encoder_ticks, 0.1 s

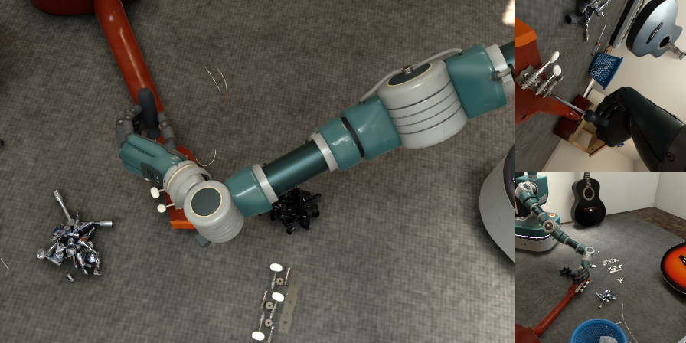R joints 51 24 -29 24 138 73 -159, 585 -573 142, -57 -79 -24, 82 -57 -6, 18, tips 3 29 123, 21 60 125, 3 63 126, -13 65 123, -28 60 109. Torso joints 9. Camera 823 -86 1004, -34 -33 -88, -80 60 8
2629,2316,1715,2317,3613,2880,234,18,3,29,123,21,60,125,3,63,126,-13,65,123,-28,60,109,9

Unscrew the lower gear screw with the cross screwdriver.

2576,2342,1723,2415,3624,2885,209,3,9,51,116,20,51,122,4,56,124,-12,60,122,-28,60,109,9
